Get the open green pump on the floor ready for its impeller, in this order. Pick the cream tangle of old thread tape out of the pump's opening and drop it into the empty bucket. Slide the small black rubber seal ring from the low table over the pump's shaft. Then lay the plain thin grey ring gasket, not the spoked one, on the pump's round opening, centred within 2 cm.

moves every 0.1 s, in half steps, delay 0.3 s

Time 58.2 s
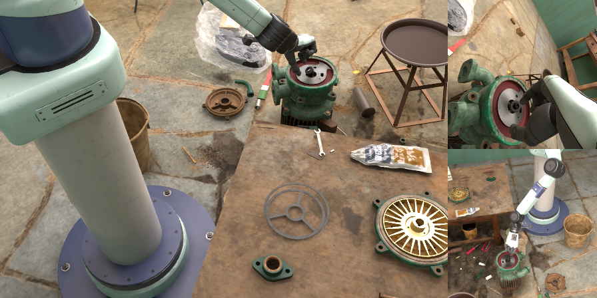C550 R542707504533594495538492592024t515519624i515572625m506543574r490541566l479539559e451592474

R504502509496462481500e526504485
R505502507496462481500e529502485
R505504507495462482500e530502484
R503504505494466485500e527504483
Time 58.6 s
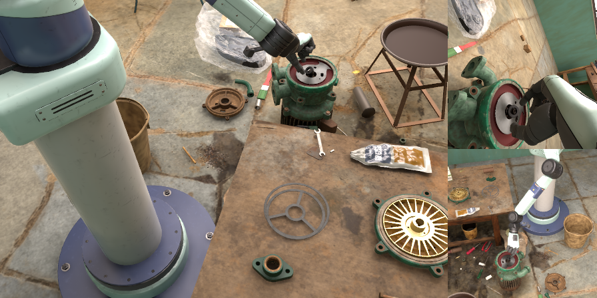C550 R543708506544590501515492599021t515521624i515572625m506543574r490540566l478539560e454593472

R503504505496472488500e521506485
R502508503499482491500e517506486
R502512503e521504485
R503514501e518502487
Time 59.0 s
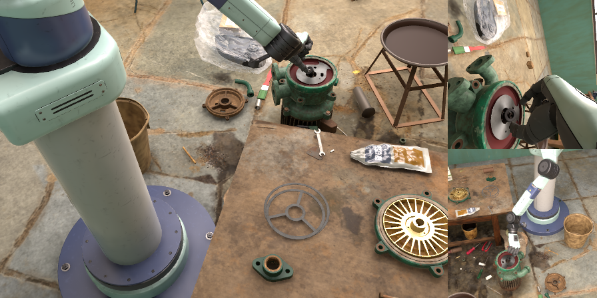C550 R544708507553584509491495599022t515521625i515573626m506543574r490540566l478539560e459594469

hold
hold
hold
hold
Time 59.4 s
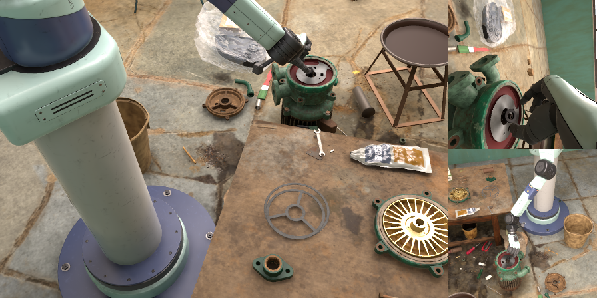C550 R545710508556582513483496598022t515521625i515573626m506543574r490540566l478539560e463595467

R503506501502498503500e518498490
R506512501503498505500e535498476
R509522499506500508500e558500460
R513522501508500509500e568500448
R514520500507500507500e569500442
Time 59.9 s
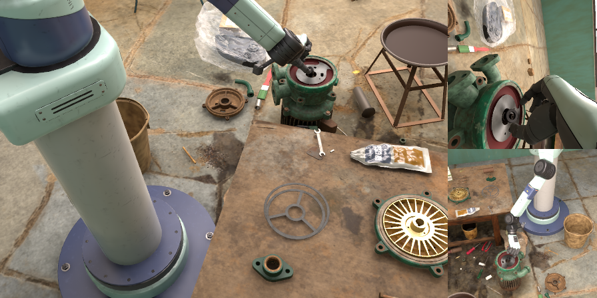C550 R545711508555582513483495598022t515521625i515573626m506543574r490540566l478539560e464595466

R514514503e559500445
R509512503e551500450
R509508503e545500452
Re530500467
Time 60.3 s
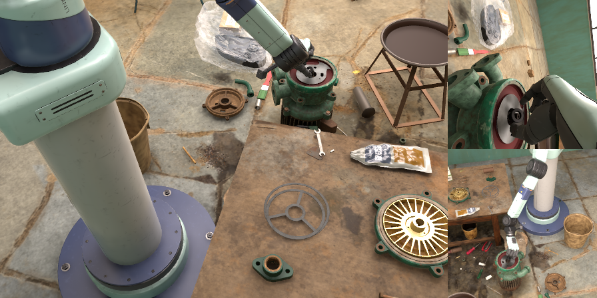C550 R547715508551584517483491598022t515521625i515573626m506543574r490540566l478539560e474595458

R506500501
hold
hold
hold
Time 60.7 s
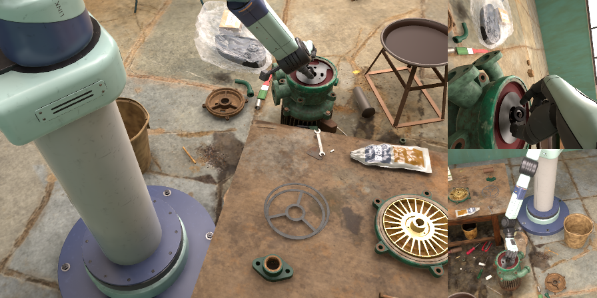C550 R549716509551584517483490598022t515521625i515573626m506543574r490540566l478539560e483594450

hold
Rt500508500i500493500
Rt500504500i500496500
Rt501508499i501493499m500500498r500501499l501500498
R497500499t500506500i500494500m500501500r500501500l501500500
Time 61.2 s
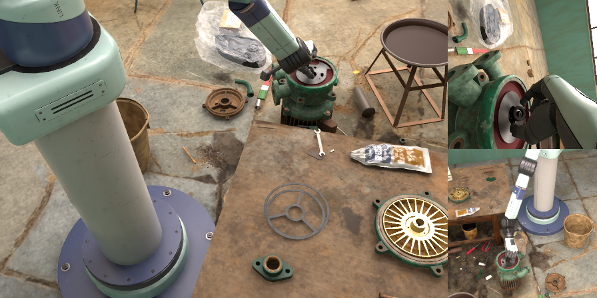C550 R549716509551584517483490598022t515521625i515572626m506543574r490540566l478539560e483594449

Rt500501500
Rt500501499i500499499m500500501
Rt501506498i501495498m500500499r499500499l500500499
Rt501510497i501493497m500500497r499500497l500500497
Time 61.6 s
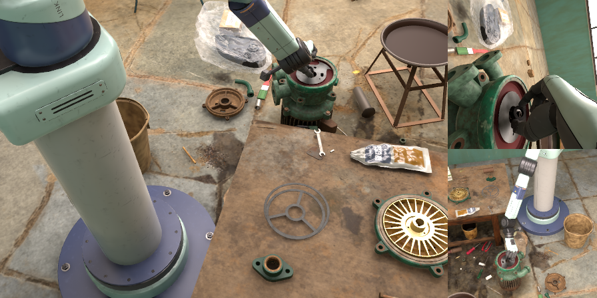C550 R549716509551584517483490598012t515527625i515566626m506543574r491540565l479539559e483594449

Rt501509498
Rm500500497r500500497l501500497
Rm500500497r500500497
Rm500500497l501500498
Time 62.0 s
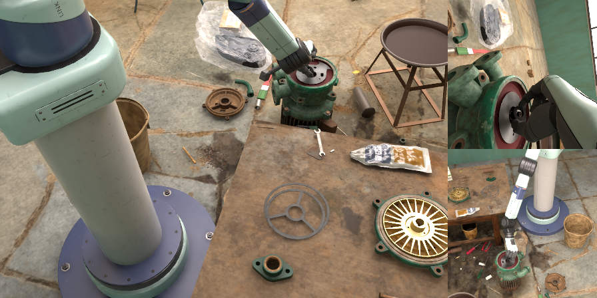C550 R548716509551584517483490598012t515528624i516565625m506544572r490540564l479539558e483594449

Rm500500497r500500497l500500498
hold
Rm500500497r500501497l500500498
hold
Rm500500497r500501498l500501498
